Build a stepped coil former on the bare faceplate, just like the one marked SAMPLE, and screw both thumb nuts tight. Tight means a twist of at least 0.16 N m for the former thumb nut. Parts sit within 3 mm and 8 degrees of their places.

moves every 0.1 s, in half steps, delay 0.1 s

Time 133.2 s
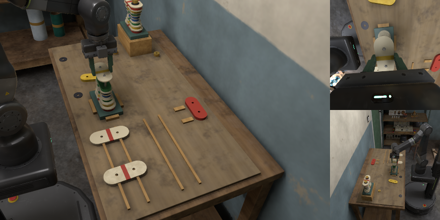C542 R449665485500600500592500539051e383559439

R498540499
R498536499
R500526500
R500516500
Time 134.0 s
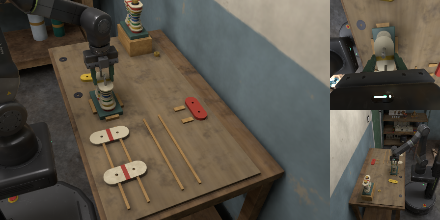C542 R449674485500600500592500539054e388559444

hold
hold
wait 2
R498476506500494500500
R495454514500488500500
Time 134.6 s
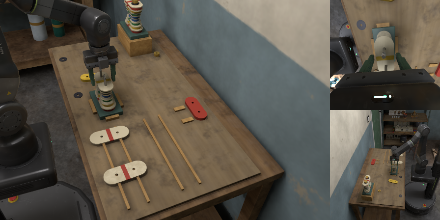C542 R449674485500600500592500540065e388559444

R489446522500478500500
R484450531500470500500
R484460535500466500500
R484472538500466500497
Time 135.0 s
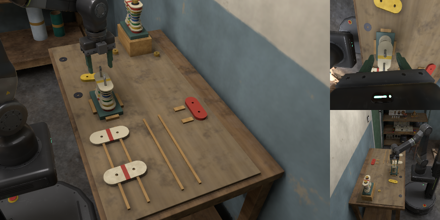C542 R447664489500600500585500553065e384559440

R484482538500466500500
R485490536502466501497
R485500536502466501500
R485508536500466500500
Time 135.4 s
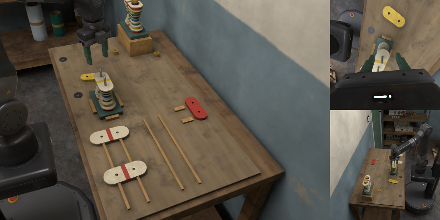C542 R443659499500600500565500576062e383559441

R484516535500466500500
R484522535500466500500
R484528538500466500500
R484532538502466501500
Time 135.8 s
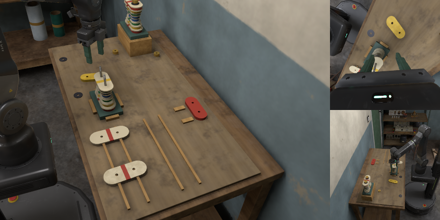C542 R439664507501600500543500590062e385559446

R485538536502466501500
R484542535500466500500
R484546535500466500500
R484550535502466501500
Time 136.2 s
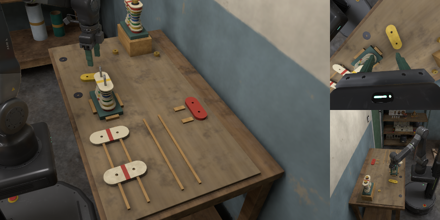C542 R436672516500600499518501598062e388561455

R485550536502466501500
R485550534500466500500
R486544529500470500500
R488540526503474500500
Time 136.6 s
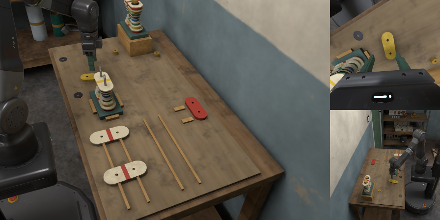C542 R432684524500600499492501600062e391564466

R492536517503484500500
R495532506500492500500
R499518502500496500500
hold
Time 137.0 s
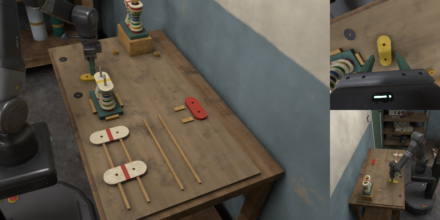C542 R431691527500600500481500598062e393567473

R500498497
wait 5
R500498497
hold
hold
R501516498
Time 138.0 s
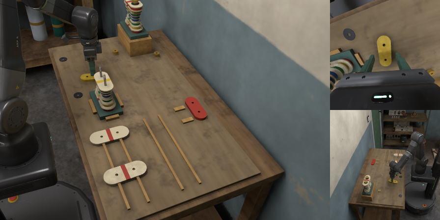C542 R431692527500600500481500598062e393567473

R502534497
R502538497
R500530497
R498518499
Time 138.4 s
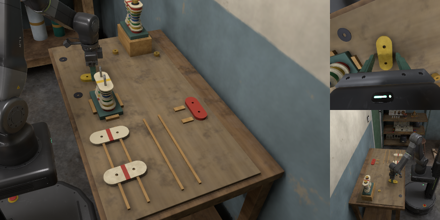C542 R431698527500600500481500598062e395569477

R498510499
R500504497
hold
hold
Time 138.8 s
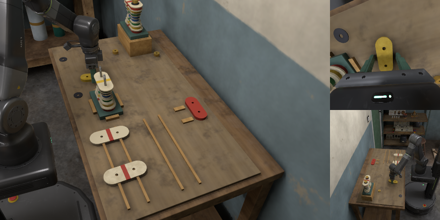C542 R431701527500600500481500598062e395571480

R500498497500500500469
hold
hold
hold
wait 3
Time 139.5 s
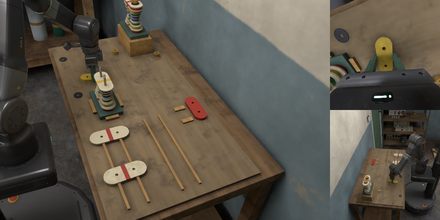C542 R431700527500600500481500598043e395570480

hold
R504472498500502500500
R511444496500506500500
R531428488500518500500
R554424485500528500500
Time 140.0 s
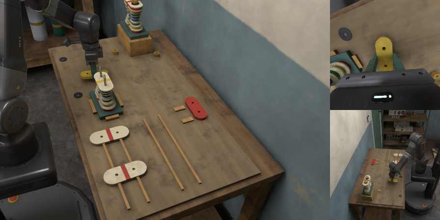C542 R432695526500600500483500599042e394568475

R564428481500534500500
R564432478500536500500
R558438476500536500500
R550444473500536500500
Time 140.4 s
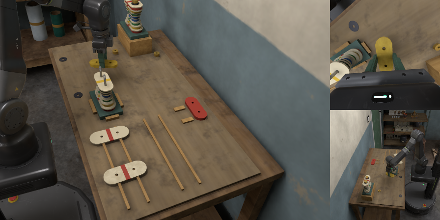C542 R445679523500600500507500600042e396565467

R541448468498536499500
R534452465498536499500
R523458462500536500500
R516462459500536500500
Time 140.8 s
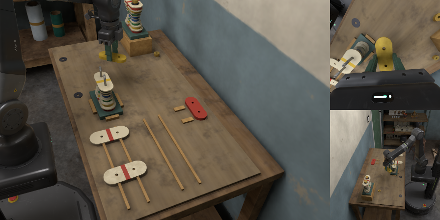C542 R455667516500600500535500594042e396564460

R510468457500536500500
R505472454500538500500
R497476450498536499500
R491478448498536499500
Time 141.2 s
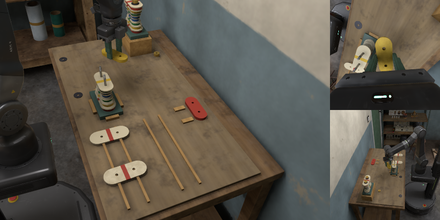C542 R457660507499600500560500580042e394561453

R485482446500536500500
R481486446500536500500
R476488445500536500500
R474492445500534500500
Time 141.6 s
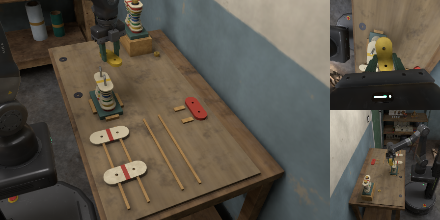C542 R455656496500600500580500561042e388559444

R474498451500528500500
R479504462500522500500
R487514478500514500500
R494520491497506500500
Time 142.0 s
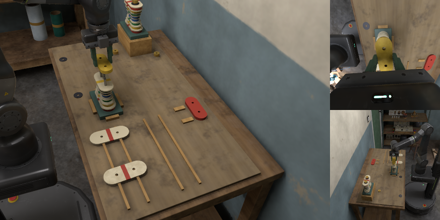C542 R450656485500600501591500542042e381558437

R498514496
R498506499500500500500
R500500500
hold
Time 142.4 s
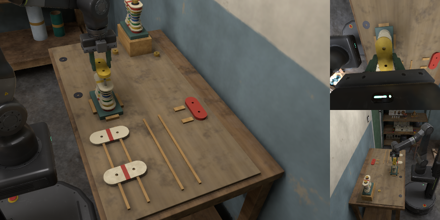C542 R449659484500600500592500539042e381558437

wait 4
R500500500
hold
hold
R500502500
R500504500
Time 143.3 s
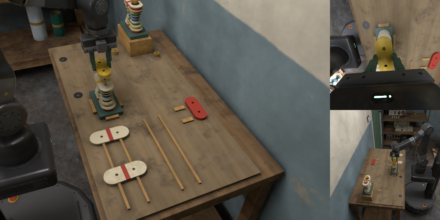C542 R449659484500600500592500539042e381558437

R500508500
R500512500
R500518500
R498524499
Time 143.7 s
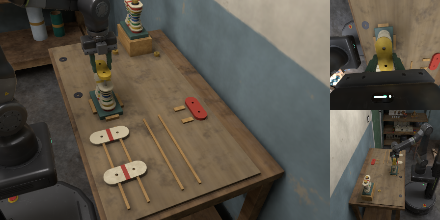C542 R449661484500600500592500539042e382559438

R498532499
R500536500
R500532500
R500524497
